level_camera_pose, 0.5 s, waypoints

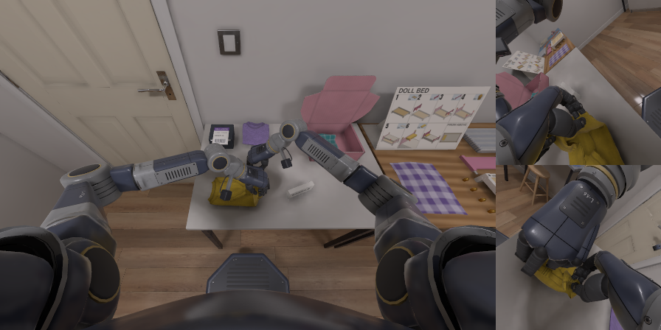R 41 596 374, 6 100 0, -100 6 1, 0, tips 16 41 123, 24 56 126, 7 54 125, -10 43 56, -22 42 51. L 36 596 275, 6 100 0, -100 6 1, 2, tips 17 -41 123, 23 -58 126, 6 -56 125, -10 -43 56, -22 -42 51. Base. Head 0 56. Camera 1486, 0 83 56, 100 0 0
R510649343506600500400506501000t500500500i500500500m500500500r500500500l500500500 L509649319506600500400506501002t500500500i500500500m500500500r500500500l500500500 B500500500 E500500

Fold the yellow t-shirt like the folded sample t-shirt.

R500647344510599500401510501000t500513495i498491496m499493497 L499647320510600499400510501000t500488496i499510497m500507497
